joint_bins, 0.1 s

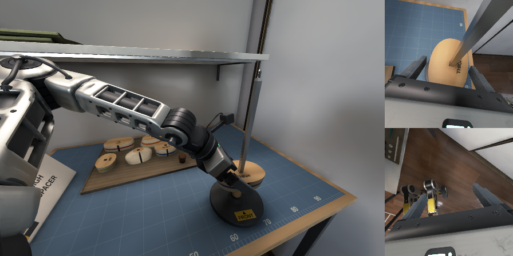R joints 150 85 -124 129 -70 107 -135, 288 -337 860, 0 0 -100, 0 -100 0, 110. L joints 132 49 -125 131 -96 31 35, 413 62 855, 44 -57 -70, -80 -61 -1, 103. Torso joints 197. Base. Head 28 24. Camera 122 43 1105, 81 43 -41, 47 -88 0

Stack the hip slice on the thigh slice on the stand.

128 128 128 128 128 128 128 255 136 139 131 132 143 136 115 239 128 128 128 128 128 128
